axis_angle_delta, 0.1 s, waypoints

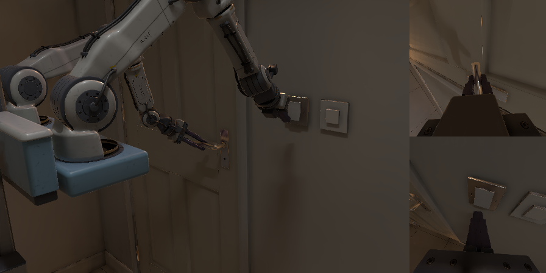R 891 -202 1178, 79 21 -57, 26 -97 0, 0. L 902 194 1017, 79 -22 -57, 59 4 81, 16. Camera -49 -912 1455, 63 73 -27, 75 -67 -4

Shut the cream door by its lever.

right position: 0.5 0.1 0.0; gripper: 0.0
left position: 0.0 0.0 0.0; rotation: 0.83 -0.20 -0.53 0.2; gripper: 4.2
